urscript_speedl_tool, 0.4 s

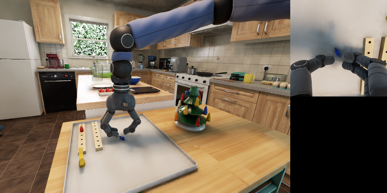R -91 295 493, -2 100 -1, -95 -3 -30, 19, tips 0 -22 159, 15 20 160, -15 20 160. Base. Camera 318, 1 26 97, 100 -3 0

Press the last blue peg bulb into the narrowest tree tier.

speedl(in_tool([0.000, -0.001, 0.038, 0.00, 0.00, 0.00]), a=5)
rq_move(222)
set_thumb([0.000, 0.000, 0.000])
set_index([0.000, 0.000, 0.000])
set_middle([0.000, 0.000, 0.000])
set_base([0.000, 0.000, 0.000])
